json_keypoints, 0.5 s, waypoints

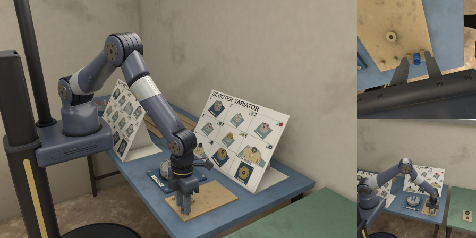R 235 -517 35, 0 0 -100, 0 -100 0, 34. Base. Camera -159 -1182 639, 47 80 -37, 86 -51 -2
{"arm": {"points": [235.8, -516.8, 155.4, 235.4, -490.1, 35.3, 235.4, -544.4, 35.5]}, "base": [0.0, 0.0, 0.000]}

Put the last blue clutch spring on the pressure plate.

{"arm": {"points": [235.1, -517.4, 155.8, 235.5, -502.7, 35.8, 235.3, -532.0, 35.8]}, "base": [0.0, -0.2, 0.000]}
